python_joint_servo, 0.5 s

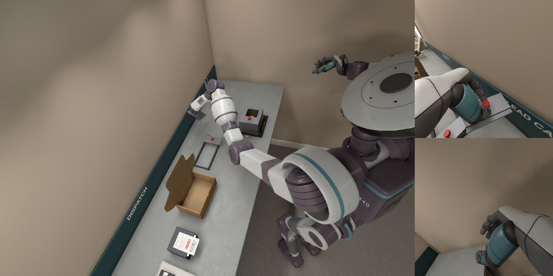R joints 82 92 -83 132 21 -51 147, 613 -426 366, 71 45 -54, 53 -85 1, 43, tips 22 26 153, 34 90 154, 9 89 155. L joints 59 4 -15 63 -31 -104 110, 895 296 193, 40 11 -91, 26 -97 -1, 5, tips 24 -39 153, 25 -74 155, 9 -56 79. Torso joints 565. Base. Camera -170 536 1204, 62 -15 -77, -43 -89 -17
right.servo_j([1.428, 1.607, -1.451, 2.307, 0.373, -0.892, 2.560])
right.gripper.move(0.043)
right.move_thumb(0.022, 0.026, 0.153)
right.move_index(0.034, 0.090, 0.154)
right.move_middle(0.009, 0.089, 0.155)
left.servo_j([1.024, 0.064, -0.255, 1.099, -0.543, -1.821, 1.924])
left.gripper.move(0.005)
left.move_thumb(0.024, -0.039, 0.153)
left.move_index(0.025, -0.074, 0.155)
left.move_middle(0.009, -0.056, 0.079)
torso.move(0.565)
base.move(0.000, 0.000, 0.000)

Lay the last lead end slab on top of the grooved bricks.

right.servo_j([1.426, 1.612, -1.453, 2.308, 0.371, -0.888, 2.562])
left.servo_j([1.018, 0.064, -0.256, 1.116, -0.545, -1.829, 1.921])
left.gripper.move(0.000)
left.move_thumb(0.029, -0.073, 0.139)
left.move_index(0.030, -0.040, 0.139)
base.move(0.014, 0.029, -0.057)
